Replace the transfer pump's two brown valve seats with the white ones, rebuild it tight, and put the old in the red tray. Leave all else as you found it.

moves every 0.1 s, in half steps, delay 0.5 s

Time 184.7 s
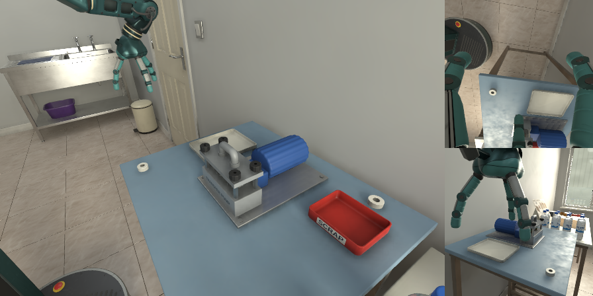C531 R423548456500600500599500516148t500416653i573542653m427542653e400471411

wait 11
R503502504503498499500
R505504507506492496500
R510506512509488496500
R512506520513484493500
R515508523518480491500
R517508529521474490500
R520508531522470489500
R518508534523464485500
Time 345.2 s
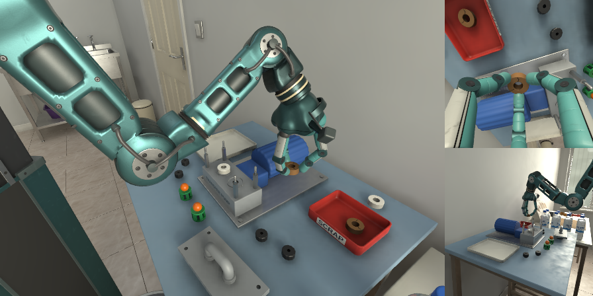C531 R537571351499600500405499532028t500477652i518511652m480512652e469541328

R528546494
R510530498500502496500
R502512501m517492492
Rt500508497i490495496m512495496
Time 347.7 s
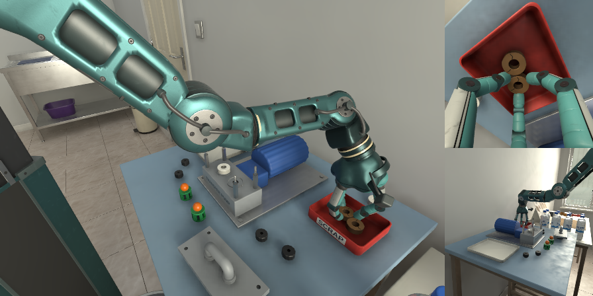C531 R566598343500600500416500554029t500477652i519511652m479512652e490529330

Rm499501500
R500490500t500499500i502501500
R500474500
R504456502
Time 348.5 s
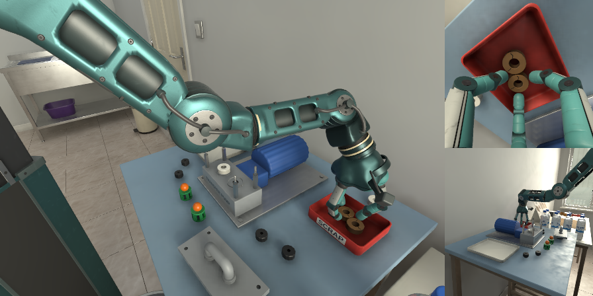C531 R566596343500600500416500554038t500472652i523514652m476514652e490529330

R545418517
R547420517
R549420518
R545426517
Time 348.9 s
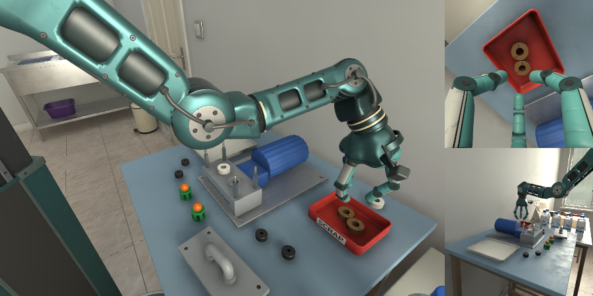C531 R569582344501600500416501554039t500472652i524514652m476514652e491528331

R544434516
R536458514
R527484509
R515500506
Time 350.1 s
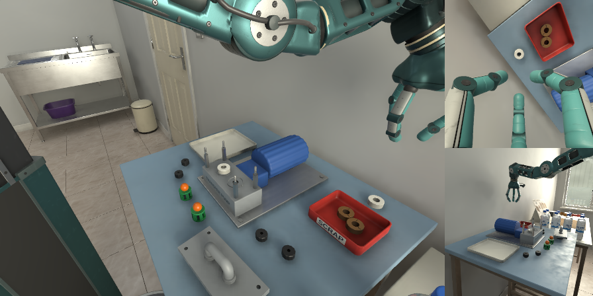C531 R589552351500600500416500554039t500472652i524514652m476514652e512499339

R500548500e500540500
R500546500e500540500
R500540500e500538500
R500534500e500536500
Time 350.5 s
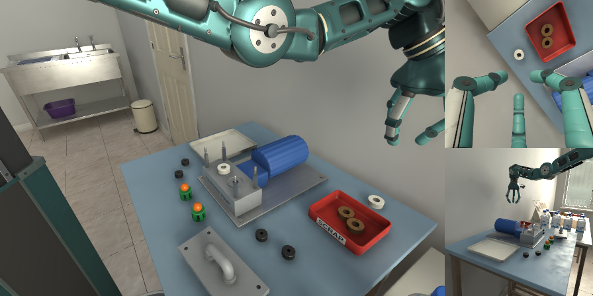C531 R589555351500600500416500554039t500472652i524514652m476514652e512501338

R500536500e500536500
R500536500e500536500
R500534500e500536500
R500536500e500536500
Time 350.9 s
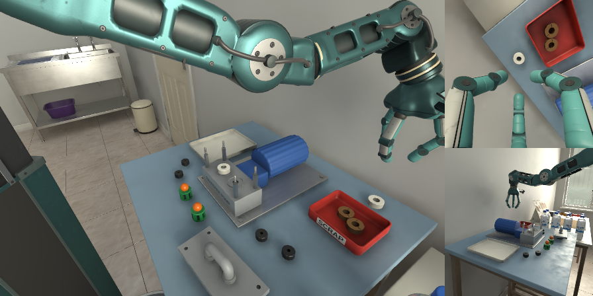C531 R589566351500600500416500554039t500472652i524514652m476514652e512510338

R500536500e500536500
R500534500e500536500
R500534500e500536500
R500534500e500536500
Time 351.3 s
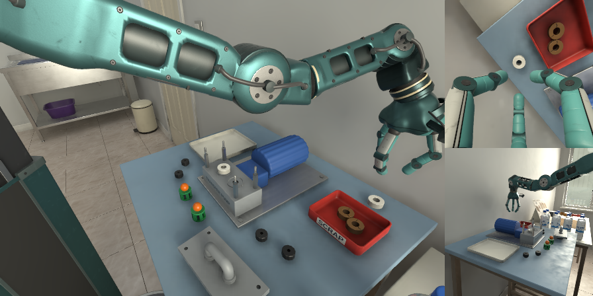C531 R589574351500600500416500554039t500472652i524514652m476514652e512518338

R500536500e500538500
R500532500e500538500
R500524500e502534501
R500512500e502520501
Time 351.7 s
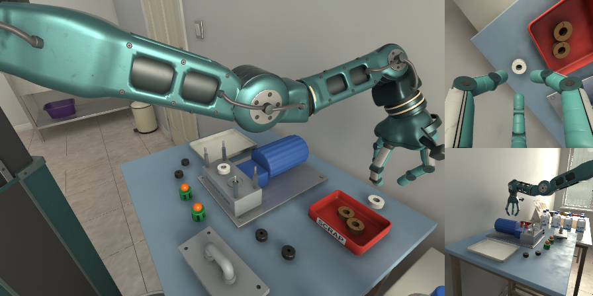C531 R589582351500600500416500554039t500472652i524514652m476514652e512526338

hold
hold
hold
hold
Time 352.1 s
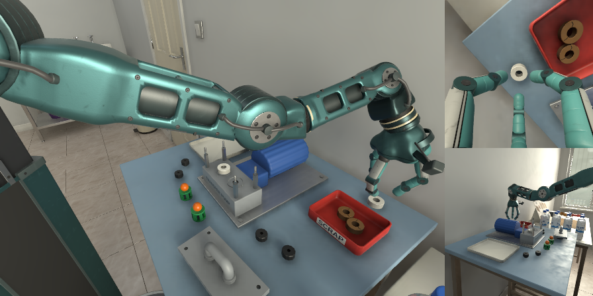C531 R589589351500600500416500554039t500472652i524514652m476514652e512534338

R500510500500486500500t500497500i502501500m497502500
R500518500502470501500
R498522499502464501500
R500520500500464500500
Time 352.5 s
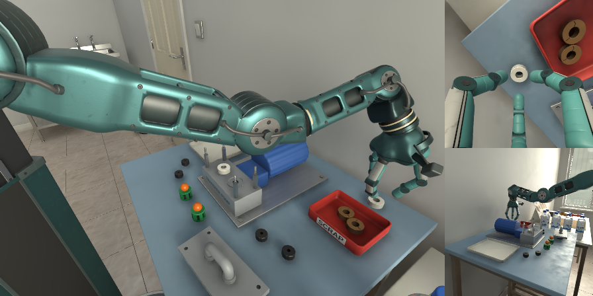C531 R589590351500600500416500554039t500472652i524514652m476514652e512537339

R500520500500466500500
R499520502500466500500
R499522502500466500500
R500518500501468498500
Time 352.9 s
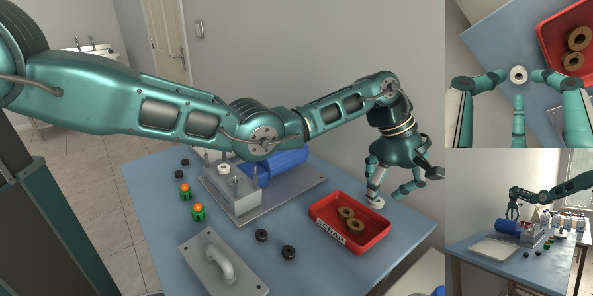C531 R589592352500600500409500541044t500469652i526515652m474515652e511539337

R501510498501480498500
R501504498
hold
hold
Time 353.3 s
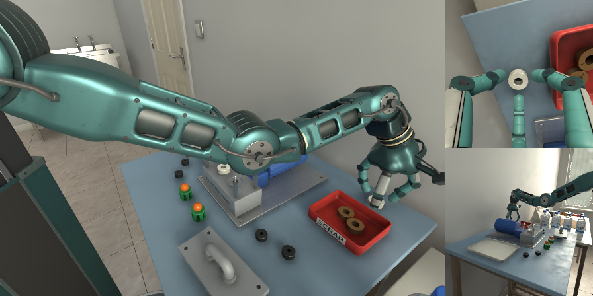C531 R589597352499600500401499515045t500469652i526515652m473516652e509544335

Rt500503500i498499500m502499500
Rt500505500i497498500m504498500
hold
Rt500505500i497498500m504498500
Rt500505500i497498500m504498500
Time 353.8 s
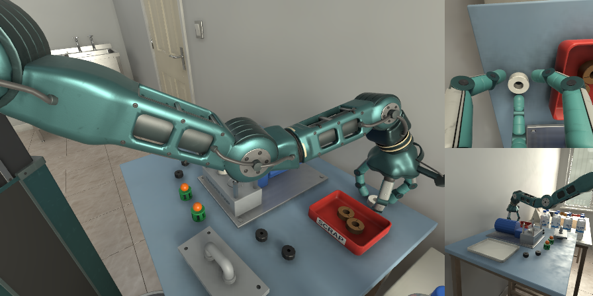C531 R589599352500600500400500503045t500469652i526515652m473516652e508546333

Rt500505500i497498500
Rt500505500i497498500m504498500
Rt500499500i496498500m499500500
Rt500502499i498499499m503499499
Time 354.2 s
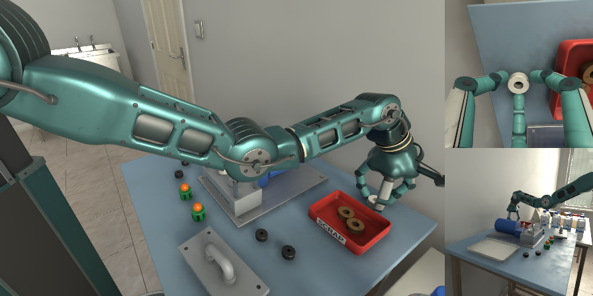C531 R589599352500600500400500504037t500474652i524514652m476514652e508546333

Rt500507497i492495496m509495496
Rt500511496i490494495m513493495
Rm512493495
hold
hold
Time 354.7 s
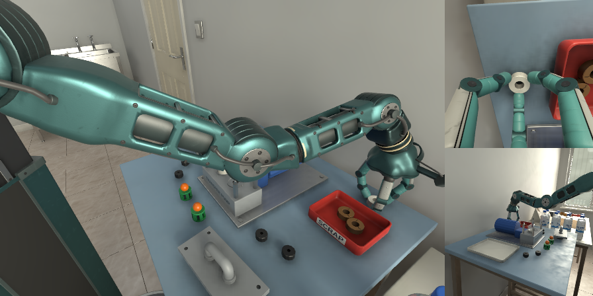C531 R589599352500600500400500504031t500477653i520512653m478513653e508546333

R500496500
R500488500e500488500
R500474500e500474500
R500462500e500462500
R498452499e500458500
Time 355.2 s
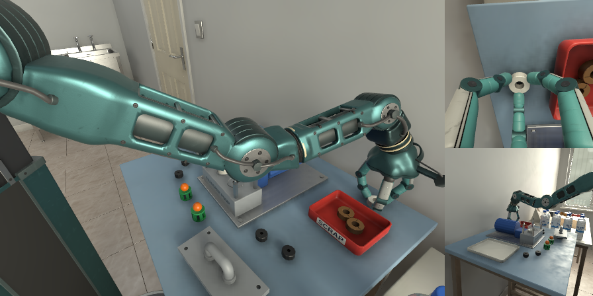C531 R589599352500600500400500504028t500479652i520511652m480512652e508546333

R498446499e500456500
R500450500e500456500
R500458500e502456501
R500460500e500458500
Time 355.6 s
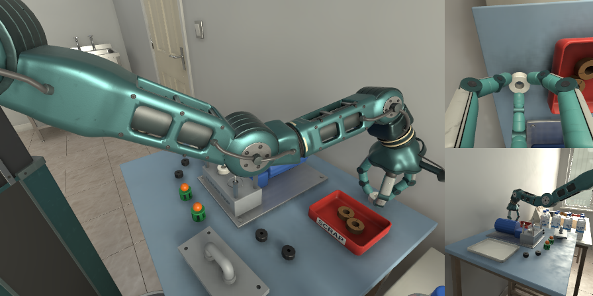C531 R589595352500600500400500504028t500479652i520511652m480512652e508544333

R500460500e500458500
R500456500e500458500
R500458500e500458500
R500458500e500458500
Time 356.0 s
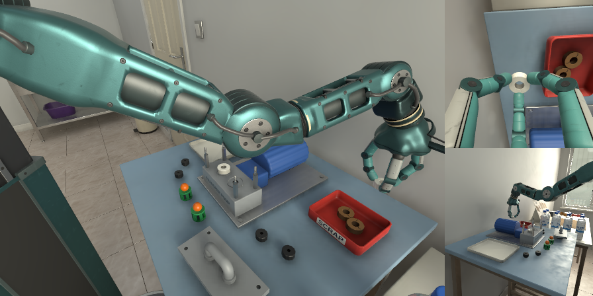C531 R589583352500600500400500504028t500479652i520511652m480512652e508534333

R500460500e500458500
R500460500e500458500
R500460500e500458500
R500464500e500460500
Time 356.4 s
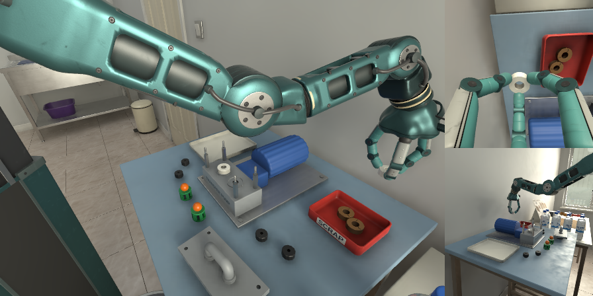C531 R589574352500600500400500504028t500479652i520511652m480512652e508525333

R500476500e498466499
hold
hold
hold
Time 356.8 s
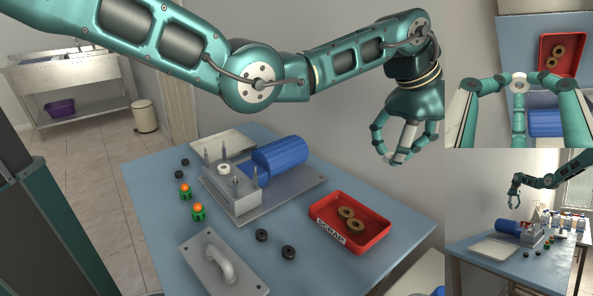C531 R589565352500600500400500504028t500479652i520511652m480512652e508515333

R500498500
hold
R498496499
R497484501
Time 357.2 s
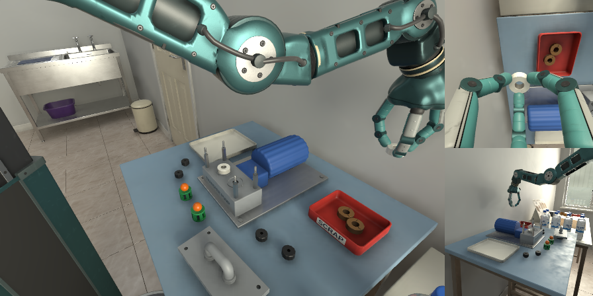C531 R589561352500600500400500504028t500479652i520511652m480512652e508508333

R492472503500498500500
R470478514500496500500
R445494528500492500500
R428512535499490502500i490494495m511492494
R422524539499490502500t500511495i488493494m513491493
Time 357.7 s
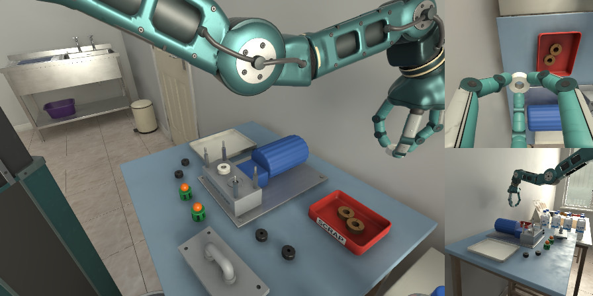C531 R589561352500600500400500504028t500479652i520511652m480512652e508509333

R431534534502492501500t500512494i486492493m515491492
R443538527502492501500t500513494m515490492
R464536518m515490492
R485530508m515490492
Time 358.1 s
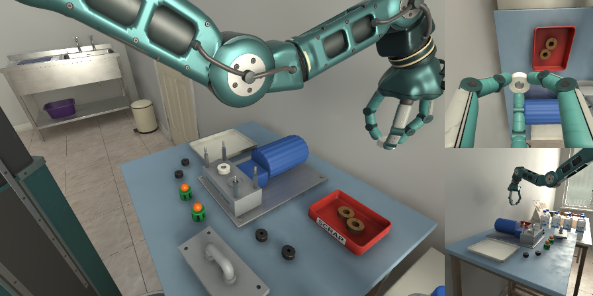C531 R582557355501600500400501500028t500479652i520511652m480512652e503515334

R496518503
hold
hold
hold
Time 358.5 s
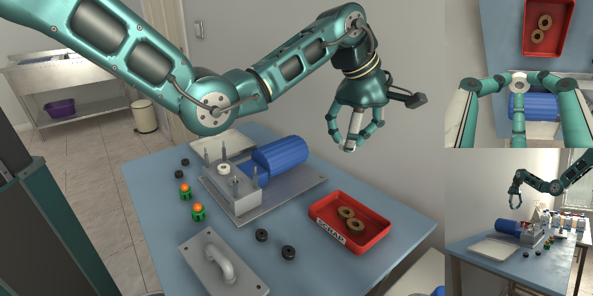C531 R567564362500600500400500493027t500479652i519511651m480512652e492526335

hold
hold
B492500495
B479500487
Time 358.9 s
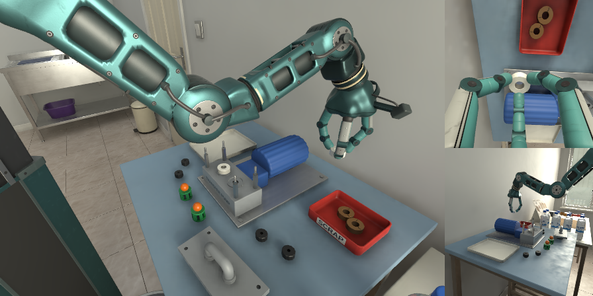C531 R565568363500600501400500493027t500479652i519511651m480512652e490527335

B465501476
B453502467
R487492498 B445502463
B441502463
B442503462
B447503465
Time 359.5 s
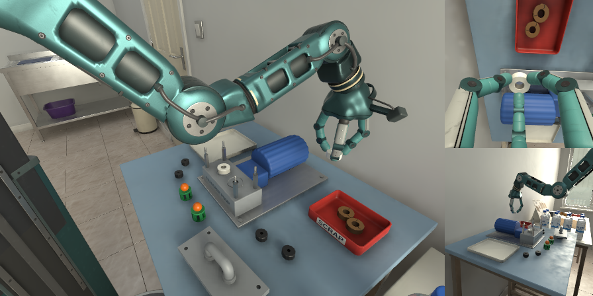C531 R561569362499600501400499495027t500479652i519511651m480512652e486527335

B455502472
B467501481
R504502500 B480501488
R506504501
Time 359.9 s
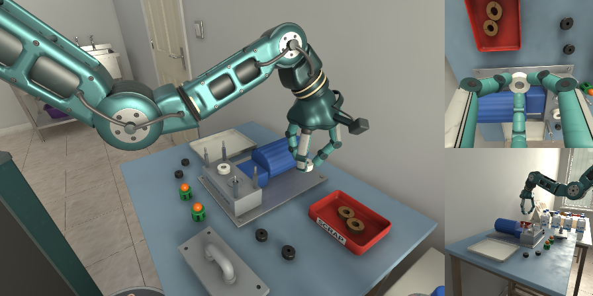C531 R540568351500600501400500505027t500479652i519511651m480512652e465527332

hold
hold
hold
hold
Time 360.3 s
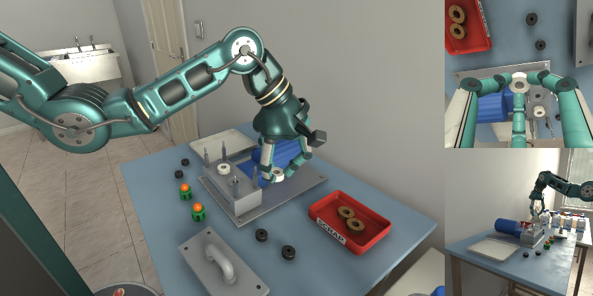C531 R524568344500600501401500513027t500479652i519511651m480512652e447528332

hold
hold
hold
hold
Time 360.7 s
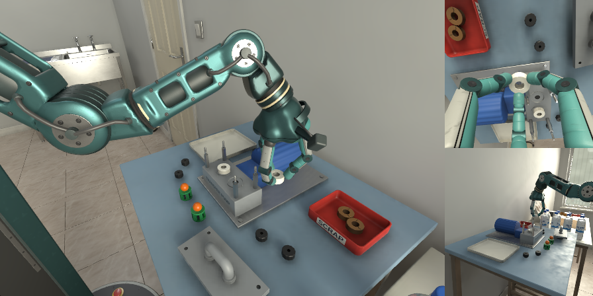C531 R525569344500600501401500513027t500479652i519511651m480512652e445527332

R499482502500504500500
R490466506500508500500
R481470515498520499500
R473484522500530500500
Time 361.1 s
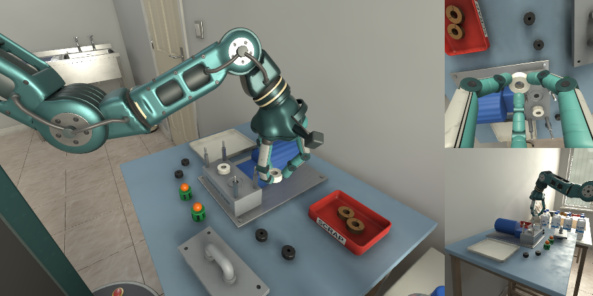C531 R524568344500600501401500513027t500479652i519511651m480512652e445527332

R471496526500534500500i486491493m515490492
R469506525499536502500m515490492
R469510525499536502500m515490492
R469508525500536500500m515490492
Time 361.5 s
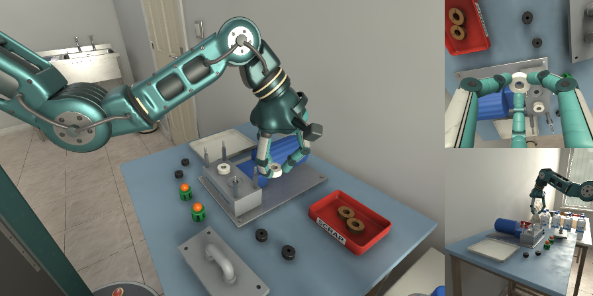C531 R523564345500600500402500518027t500479652i519511651m480512652e445527333

R469508525500536500500m515490492
R469510525499536502500m515490492
R469514525499536502500m515490492
R469520525500534500500m515490492
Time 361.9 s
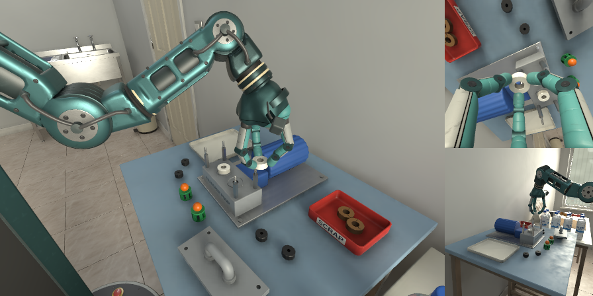C531 R517564351500600500410500543027t500479652i519511651m480512652e443528337

R471538521500532500500m515490492
R476554517499526502500m515490492
R485554512501516503500m515490492
R495542506m515490492
